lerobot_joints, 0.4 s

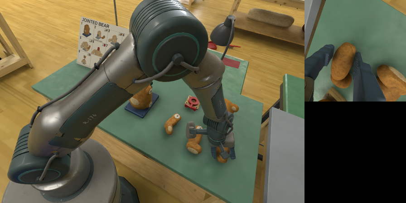R joints 65 40 109 -32 18 -34, 239 -553 889, -4 -31 -95, 1 95 -31, 57. Torso joints 214. Base. Camera -94 -281 1551, 65 6 -75, 17 -98 6
{"j1.pos": 65.2, "j2.pos": 40.1, "j3.pos": 108.5, "j4.pos": -32.4, "j5.pos": 18.1, "j6.pos": -34.3, "grip.pos": 63, "t1.pos": 214.4, "forward.pos": 0.0, "left.pos": 0.0, "turn_left.pos": 0.0}

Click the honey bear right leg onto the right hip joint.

{"j1.pos": 60.5, "j2.pos": 41.8, "j3.pos": 106.4, "j4.pos": -51.0, "j5.pos": 27.6, "j6.pos": -11.4, "grip.pos": 63, "t1.pos": 214.4, "forward.pos": 0.0, "left.pos": 0.1, "turn_left.pos": 0.0}
